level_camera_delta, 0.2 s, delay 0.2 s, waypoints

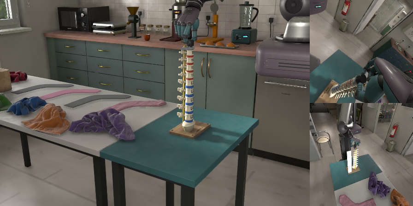R 127 207 1304, 0 100 0, -51 0 -86, 11, tips 17 28 106, 18 65 108, 7 44 67, -10 40 60, -21 40 54. Base. Camera 561, 0 32 95, 100 1 0

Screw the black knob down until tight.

R500500501500512500489t501509496i502488494m500501496r500501498l500500498 B500500500
